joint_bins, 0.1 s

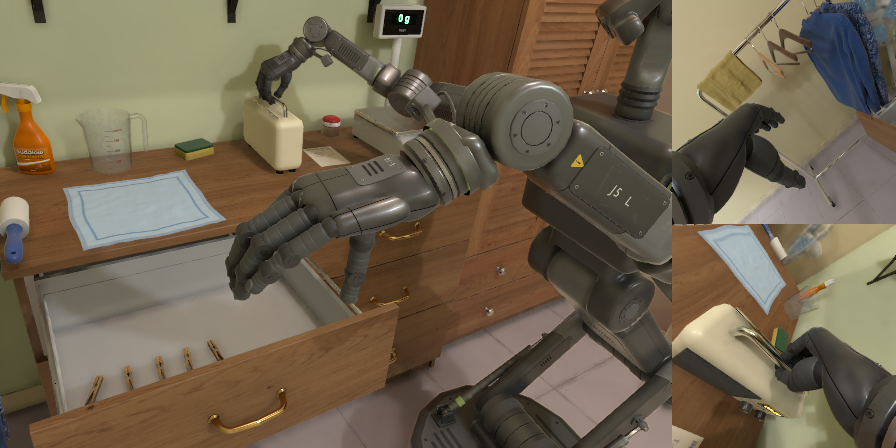R joints 72 70 -17 41 64 -79 -57, 457 -764 390, 8 -28 -96, 99 16 3, 0, tips 15 42 124, 21 51 124, 4 52 124, -13 57 122, -28 51 109. L joints 104 27 -60 46 62 -64 10, 751 267 548, 34 -3 -94, -94 10 -34, 92, tips 15 7 124, 21 -100 125, 4 -101 125, -12 -101 122, -28 -100 104. Torso joints 253. Camera 884 604 814, -38 -78 -49, -92 39 9

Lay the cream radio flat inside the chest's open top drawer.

128 128 128 128 128 128 128 0 128 128 128 128 128 128 128 128 128 128 128 128 128 128 128 128 128 128 128 128 128 128 245 128 128 128 128 128 128 128 128 128 128 128 128 128 128 128 128
